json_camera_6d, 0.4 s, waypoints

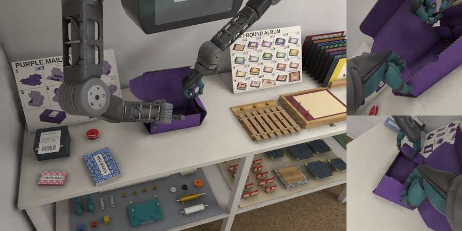R 94 -81 1307, 20 70 68, -96 29 -1, 0, tips 18 36 105, 19 51 109, 7 45 63, -10 43 56. L -83 7 1251, -22 54 81, 15 84 -52, 63, tips 15 -8 125, 20 -85 126, 4 -86 125, -13 -78 122. Base. Camera 908, 3 -75 -66
{"right": {"position": [0.094, -0.081, 1.307], "rotation": [0.211, 0.651, -0.729, -0.956, 0.293, -0.015], "gripper": 0.000, "thumb": [0.018, 0.036, 0.105], "index": [0.019, 0.051, 0.109], "middle": [0.007, 0.045, 0.063], "ring": [-0.010, 0.043, 0.056]}, "left": {"position": [-0.083, 0.007, 1.251], "rotation": [0.964, -0.010, 0.266, 0.151, 0.843, -0.516], "gripper": 0.063, "thumb": [0.015, -0.008, 0.125], "index": [0.020, -0.085, 0.126], "middle": [0.004, -0.086, 0.125], "ring": [-0.013, -0.078, 0.122]}, "base": [0.000, 0.000, 0.000]}

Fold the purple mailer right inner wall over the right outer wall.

{"right": {"position": [0.146, -0.092, 1.316], "rotation": [0.207, 0.648, -0.733, -0.978, 0.125, -0.166], "gripper": 0.001, "thumb": [0.018, 0.032, 0.105], "index": [0.018, 0.055, 0.109], "middle": [0.007, 0.045, 0.063], "ring": [-0.010, 0.043, 0.056]}, "left": {"position": [-0.083, 0.013, 1.253], "rotation": [0.965, -0.007, 0.264, 0.153, 0.830, -0.536], "gripper": 0.048, "thumb": [0.016, -0.013, 0.125], "index": [0.021, -0.079, 0.126], "middle": [0.004, -0.081, 0.125], "ring": [-0.013, -0.078, 0.122]}, "base": [0.000, 0.000, 0.000]}
